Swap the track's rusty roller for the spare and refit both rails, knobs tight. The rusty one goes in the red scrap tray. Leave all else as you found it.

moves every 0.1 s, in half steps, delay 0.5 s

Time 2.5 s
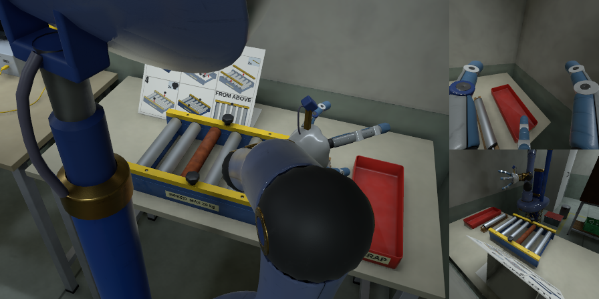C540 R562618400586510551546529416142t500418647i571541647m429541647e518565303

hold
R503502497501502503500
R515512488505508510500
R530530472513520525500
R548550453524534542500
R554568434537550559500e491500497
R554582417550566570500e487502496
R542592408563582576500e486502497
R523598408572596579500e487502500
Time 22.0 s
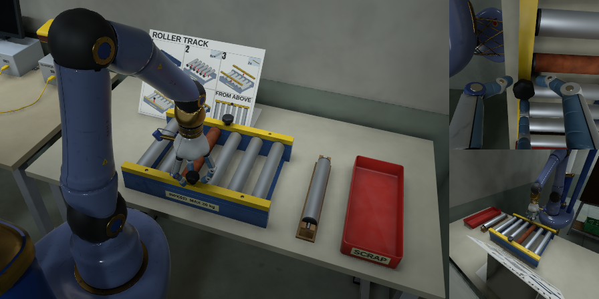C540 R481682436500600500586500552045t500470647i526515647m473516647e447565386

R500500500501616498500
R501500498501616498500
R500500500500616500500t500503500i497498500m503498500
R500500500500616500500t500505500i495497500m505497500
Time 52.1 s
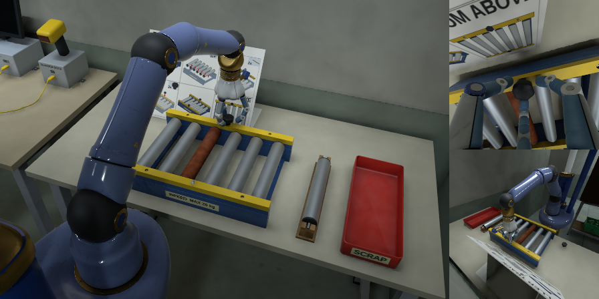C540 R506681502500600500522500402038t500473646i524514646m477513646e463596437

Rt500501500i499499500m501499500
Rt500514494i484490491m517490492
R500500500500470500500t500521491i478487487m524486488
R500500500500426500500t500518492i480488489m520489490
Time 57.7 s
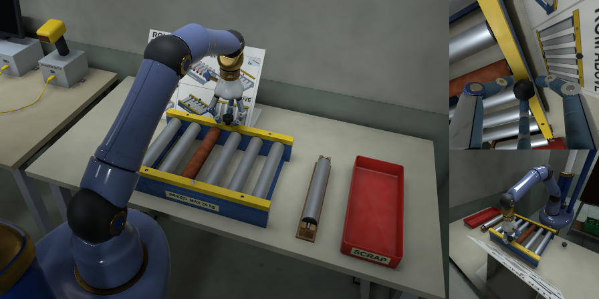C540 R506681502500600500599500512045t500470646i526515646m473516646e470596433

R498500499501616498500t500504500i497498500m504497500
R500500500499614497500
R500500500498598499500t500504500
R500500500500572500500t500504500i497498500m504498500
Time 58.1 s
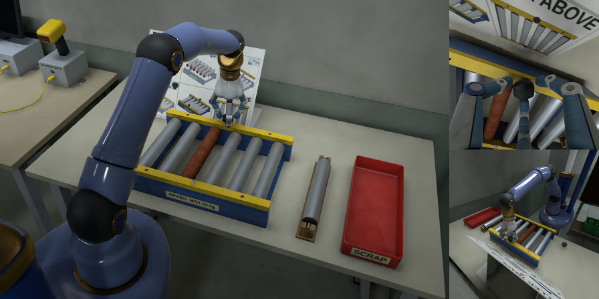C540 R506681502500600500568500427045t500470646i526515646m473516646e466596436

R501498498500542500500t500504500i497498500m504498500
Rt500504500i497498500m504498500
R500500500t500499500i497498500m504498500
Rt500501499i499500500m502499499
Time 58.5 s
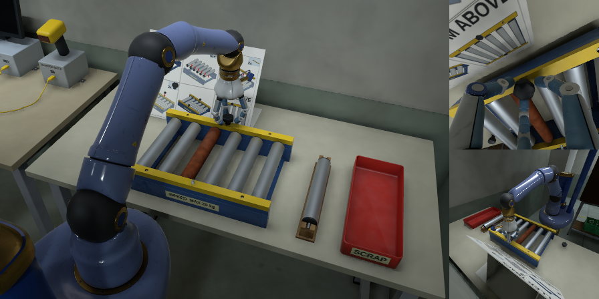C540 R506681502500600500506500400037t500474646i524514646m477513646e462597438

Rt500514494i483491492m517490491
R500500500500470500500t500527487i470483481m530482479
R500500500500426500500t500528485i468482477m533481476
R500498500500396500500t500527485i469481477m533481476
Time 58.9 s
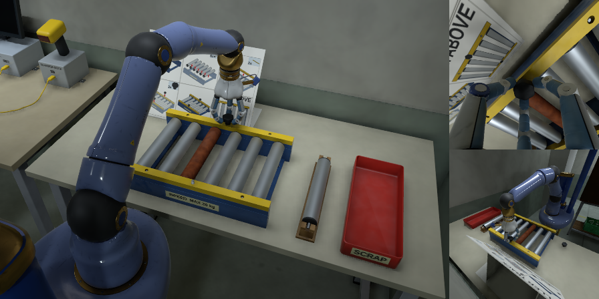C540 R506681502500600500487500401033t500475646i521512646m480512647e461597439

R500498500502386501500t500529483i466479474m536480472
R500498500502384501500t500530482i466478473m537480471
R501498498502384501500
R500498500499384502500
R500498500499384502500
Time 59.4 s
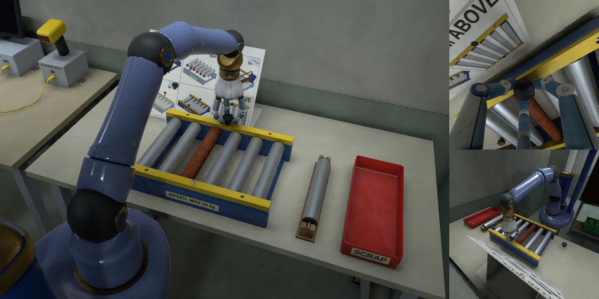C540 R506681502500600500541500409028t500478646i519512645m481511646e463596437

R500498500501384503500
R500498500502386501500
R500498500502384501500
R500498500500384500500e528504486
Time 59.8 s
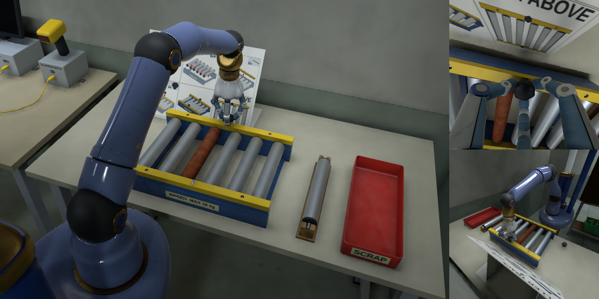C540 R506681502500600500591500459028t500478645i519512645m481511646e467595435

R500498500499384502500
R500498500501384503500
R499498502501384503500
R499498502500384500500
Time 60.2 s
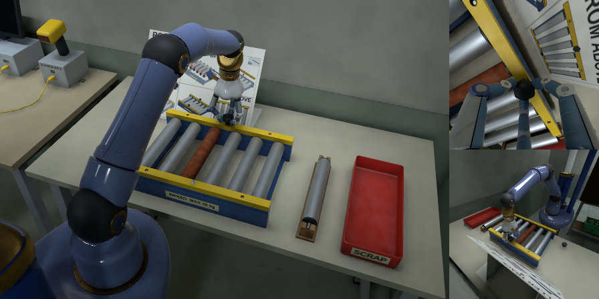C540 R506681502500600501591499540028t500478645i519512645m481511646e471595433

R499498502500386500500
R498498499499384502500
R498498499499384502500
R498498499502384501500t500529483i466477472
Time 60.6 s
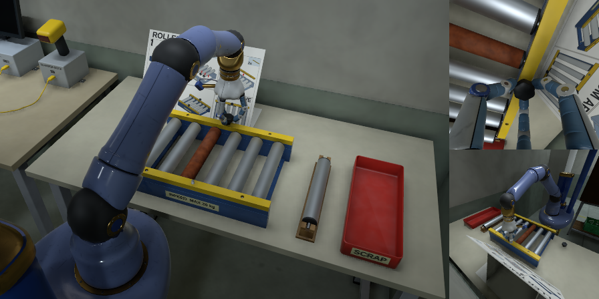C540 R506681502500600500521500598028t500478645i519512645m481510646e476596430

R498498499502384501500
R500496500500386500500
R500496500500386500500
R498496499500384500500
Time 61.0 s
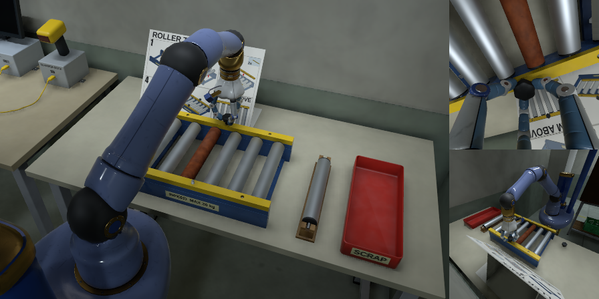C540 R506681502500600500450500587028t500478645i519512645m481511646e481598428

R498496499500384500500
R500496500500384500500t500528484i467478474m535482474e527516490
R500496500502400501500t500514494i482488490m519490490
R500496500502428501500t500499500i499500500m500499500
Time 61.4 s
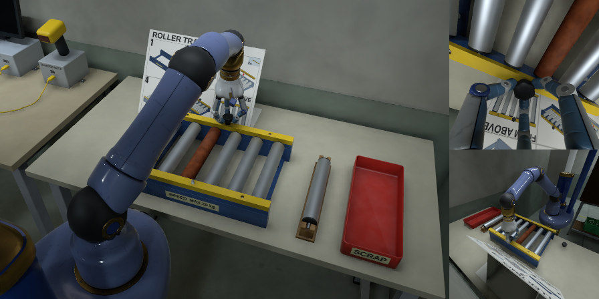C540 R506681502500600500402500522028t500478646i520511646m481511646e485599426

R500496500500458500500i501500500m499500500
R500498500t500498500i501500500m499500500
R500500500500526500500i501500499m499501499
R500500500500574500500t500497499i502500499m498502499
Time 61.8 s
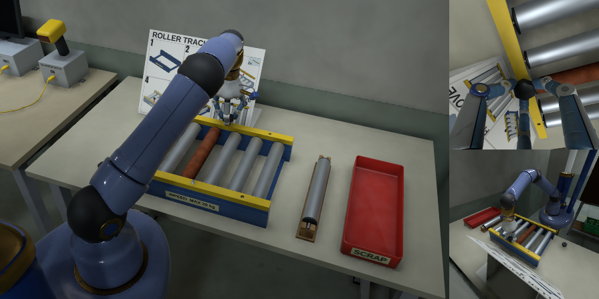C540 R506681502500600500416500446029t500478646i520512646m481511646e490602425

R498500499500606500500t500495500i504502500m495503500
R500500500500614500500m495503500
R501500498497616501500t500497501m496502501
R500498500497614501500
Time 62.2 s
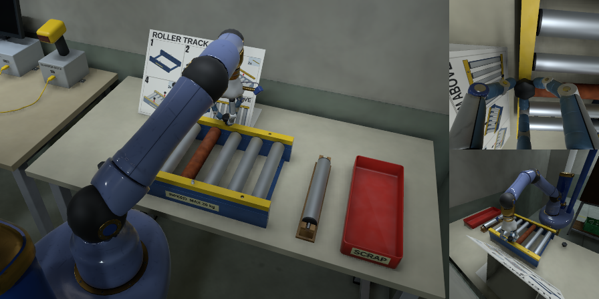C540 R506681502500600500423500436034t500475646i522513646m479512646e490602424

R500500500498616499500
R500500500499616497500
R500498500500614500500
R500500500500616500500
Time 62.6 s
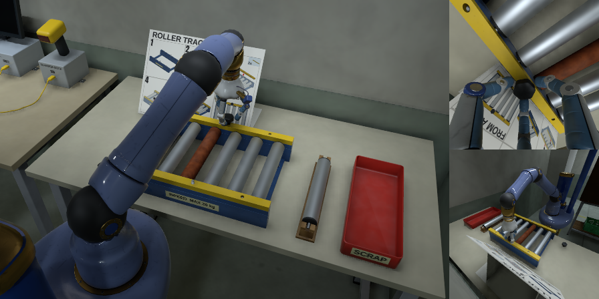C540 R506681502500600500400500510043t500471646i525515646m474515646e486600426

R500500500500616500500
R498500499498614499500e485494508
R501500498498616499500
R501500498498616499500
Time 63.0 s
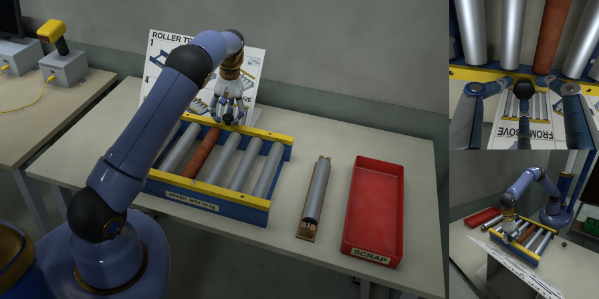C540 R506681502500600500440500580044t500470646i526515646m473515647e481598428

R500500500500616500500
R500498500500616500500
R500500500500616500500
R500500500498614499500
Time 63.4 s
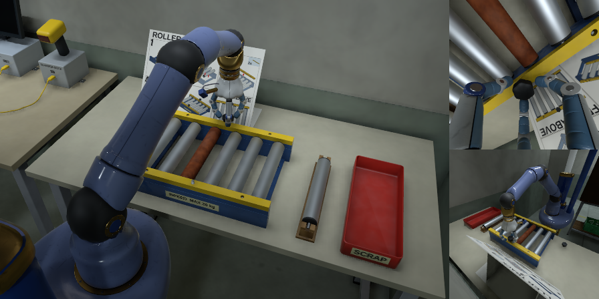C540 R506681502500600500519500598044t500470646i526515646m473515647e477596430

R500500500499616497500
R500498500499616497500
R501498498501616498500
R501500498500616500500
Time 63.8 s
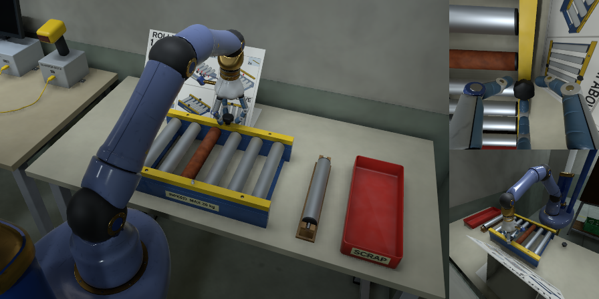C540 R506681502499600500591500542044t500470646i526515646m473515647e473595432

R500500500500614500500
R500500500498614499500m501500500
R500500500498616499500t500504500i497498500m505498500
R500500500499616497500
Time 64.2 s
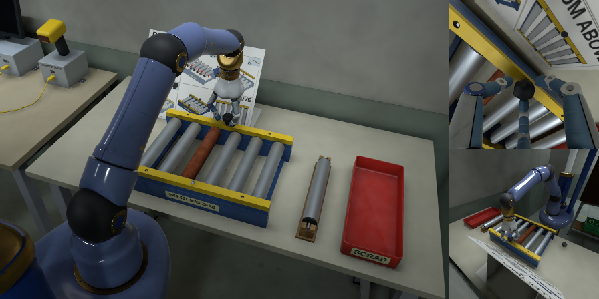C540 R506681502500600501592500460044t500470646i526515646m473515647e468595435

R500500500499600497500t500504500i496498500m505497500
R498500499500570500500t500504500i496498500m505497500e493502502
R500500500500540500500t500504500m504497500
R501498498500518500500t500504500i496498500m505497499
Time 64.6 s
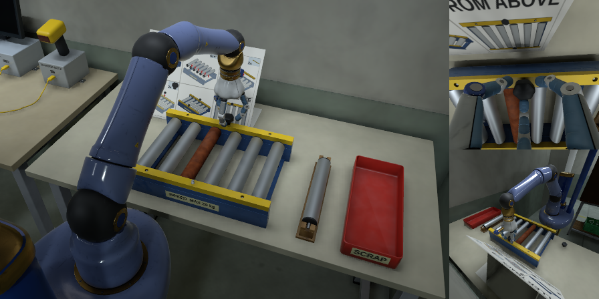C540 R506681502499600500532500405041t500472646i525514646m475515647e463596437

Rt500507498i492495497m510494496
Rt500519491i477487487m524485485
R500500500500498500500t500527484i468482477m533480475
R500500500500470500500t500521489i475487485m525484483
